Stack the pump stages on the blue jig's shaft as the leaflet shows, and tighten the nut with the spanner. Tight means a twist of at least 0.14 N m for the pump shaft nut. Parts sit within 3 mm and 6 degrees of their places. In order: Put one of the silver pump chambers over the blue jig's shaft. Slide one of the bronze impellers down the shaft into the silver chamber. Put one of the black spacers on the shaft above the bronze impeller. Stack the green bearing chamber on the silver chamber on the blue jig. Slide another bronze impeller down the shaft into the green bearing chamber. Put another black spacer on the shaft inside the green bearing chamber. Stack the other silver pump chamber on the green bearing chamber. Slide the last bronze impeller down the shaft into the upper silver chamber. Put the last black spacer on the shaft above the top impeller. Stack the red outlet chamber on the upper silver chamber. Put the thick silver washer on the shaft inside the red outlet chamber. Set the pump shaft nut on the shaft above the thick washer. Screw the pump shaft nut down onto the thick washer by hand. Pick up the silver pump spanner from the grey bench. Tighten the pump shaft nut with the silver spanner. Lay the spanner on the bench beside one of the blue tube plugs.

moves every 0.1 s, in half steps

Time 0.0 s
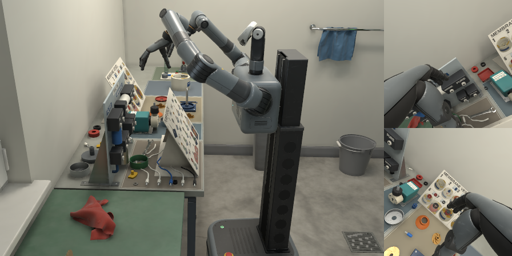C524 R484651825500600500400500492096t517487622i529606624m506607625r482607621e572665839 L459639719501600500600499508096t517513622i529394623m506393625r482393621e509616639

hold
E490497
E465489
E432478
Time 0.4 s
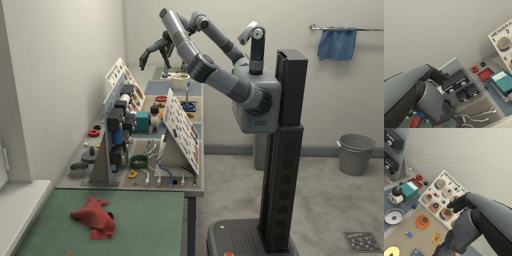C524 R484651825500600500400500492096t517487622i529606624m506607625r482607621e572665839 L459639719501600500600499508096t517513622i529394623m506393625r482393621e509616639

E400467
E381460
E377459
E391464
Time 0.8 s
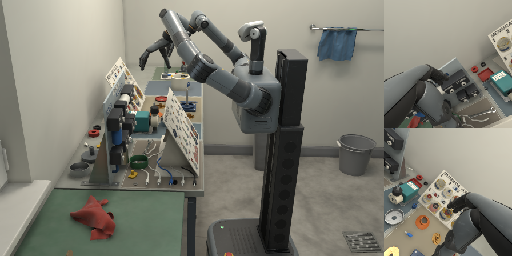C524 R484651825500600500400500492096t517487622i529606624m506607625r482607621e572665839 L459639719501600500600499508096t517513622i529394623m506393625r482393621e509616639

E421474
hold
hold
hold
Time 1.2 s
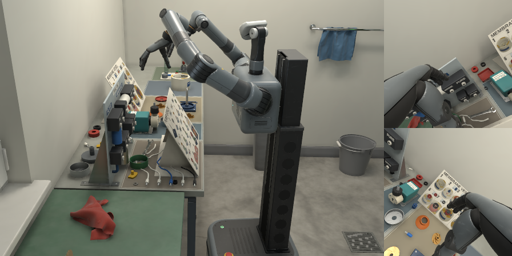C524 R484651825500600500400500492096t517487622i529606624m506607625r482607621e572665839 L459639719501600500600499508096t517513622i529394623m506393625r482393621e509616639

hold
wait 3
R500498500 L500498500
R500488500e500490500 L500488500e500490500
R500476500e500476500 L500476500e500476500
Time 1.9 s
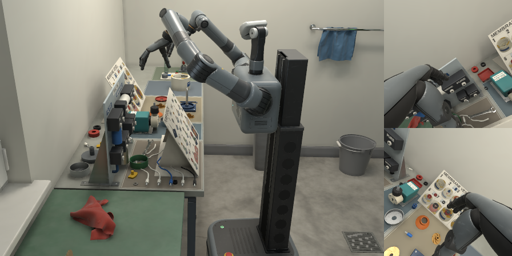C524 R483650825500600500400500492096t517487622i529606624m506607625r482607621e572664839 L459638719501600500600499508096t517513622i529394623m506393625r482393621e509615639

R501464498e500464500 L501464498e500464500
R501454498e497456501 L501454498e502458501
R500450500e496454500 L501450498e501456503
R500452500e497456501 L500454500e501456503
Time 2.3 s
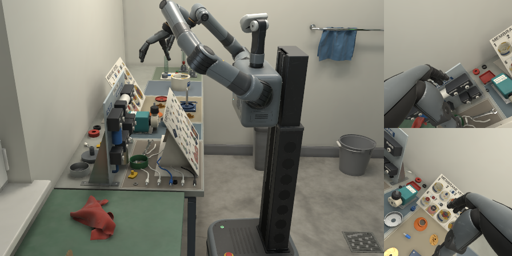C524 R483640824500600500400500492096t517487622i529606624m506607625r482607621e571655839 L459628719501600500600499508096t517513622i529394623m506393625r482393621e509607639

R500458500e500458500 L500458500e500458500
R500460500e500460500 L500460500e500460500
R502462501e502462501 L500462500e500462500
R500462500e500462500 L500462500e500462500
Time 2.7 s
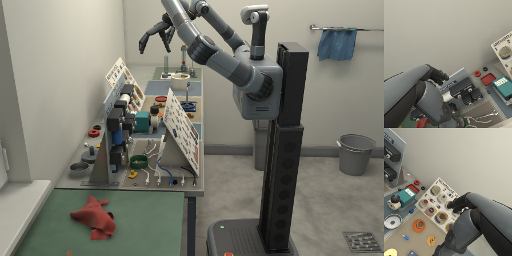C524 R484631825500600500400500492096t517487622i529606624m506607625r482607621e571646839 L459619719501600500600499508096t517513622i529394623m506393625r482393621e509598640

R500462500e500462500 L500460500e500460500
R500460500e500460500 L500460500e500460500
R501462498e502462501 L501464498e498462499
R501460498e500460500 L503462499e498460499
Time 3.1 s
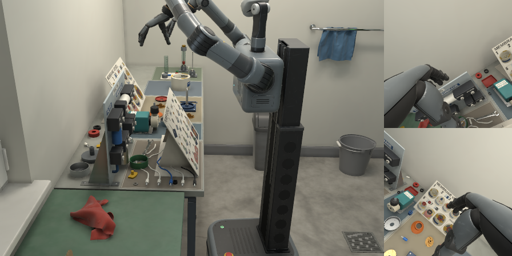C524 R484622824500600500400500492096t517487622i529606624m506607625r482607621e571637839 L459611719501600500600499508096t517513622i529394623m506393625r482393621e509589640

R500456500e500458500 L500456500e500456500
R500458500e502458501 L500458500e500456500
R500468500e505464498 L500468500e499462497
R500482500e505478498 L500482500e497476496
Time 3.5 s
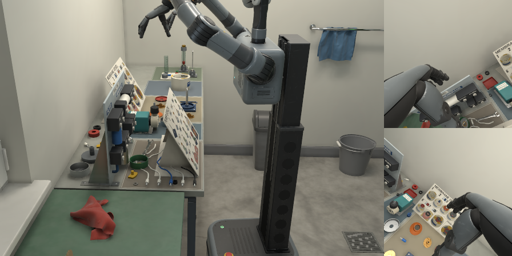C524 R483614825500600500400500492096t517487622i529606624m506607625r482607621e571628839 L459602719501600500600499508096t517513622i529394623m506393625r482393621e509580639

hold
hold
hold
hold
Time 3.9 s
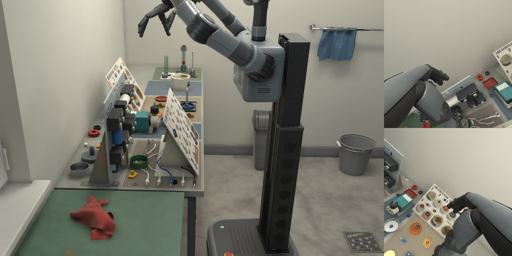C524 R483613825500600500400500492096t517487622i529606624m506607625r482607621e572627839 L459602719501600500600499508096t517513622i529394623m506393625r482393621e509579639

hold
L492502489500498500500
L476508478500496500500
L452520458500490500500
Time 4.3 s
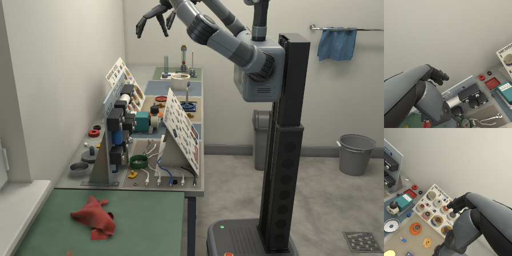C524 R484613825500600500400500492096t517487622i529606624m506607625r482607621e572627839 L455603716501600500599499510096t517513622i529394623m506393625r482393621e509580638

L434528442500484500500
L419532427500476500500
L411536420500472500500
L409538419501470503500
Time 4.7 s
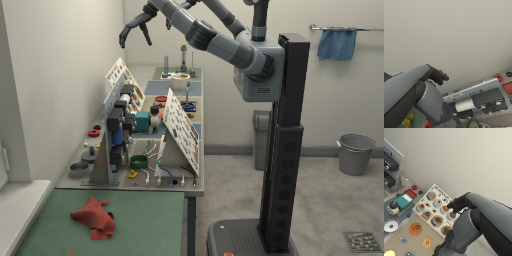C524 R483613824500600500400500492096t517487622i529606624m506607625r482607621e572627839 L437611700501600500596499528096t517513622i529394623m506393625r482393621e507584634

L411538420501468503500
L411538420500468500500
L410538422500470500500
L417536426499474502500
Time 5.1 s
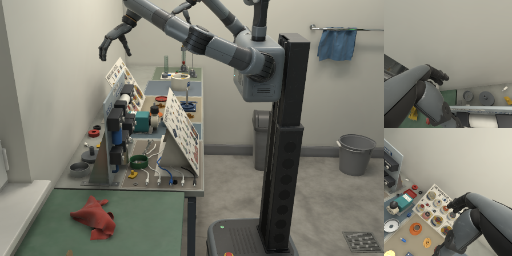C524 R483613824500600500400500492096t517487622i529606624m506607625r482607621e572627839 L418619682501600500587499550096t517513622i529394623m506393625r482393621e505589635

L428530436499480502500
L448520454499488502500
L469512474499494502500
L488504489
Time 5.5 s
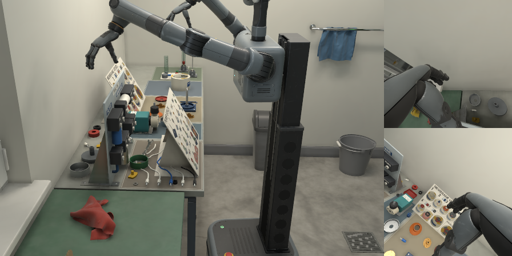C524 R483613824500600500400500492096t517487622i529606624m506607625r482607621e572627839 L408624673501600500582499557096t517513622i529394623m506393625r482393621e502592639

hold
L500498500
hold
B500500499
B500500489
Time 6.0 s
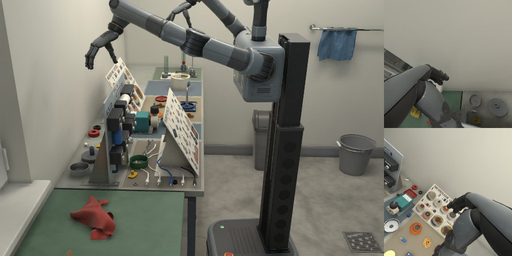C524 R483613825500600500400500492096t517487622i529606624m506607625r482607621e572627839 L408624673500600500582500557096t517513622i529394623m506393625r482393621e502592639

B500500471
R503500504 L502498505 B500500454
R505502507 B500500449
B500500457
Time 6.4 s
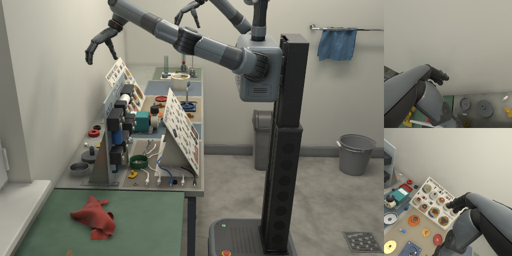C524 R497613835500600500400500503096t517487622i529606623m506607625r482607621e586627840 L404624694500600500588500547096t517513622i529394623m506393625r482393621e494592649

B500500475
L499502491
R494496487 L496502486
hold
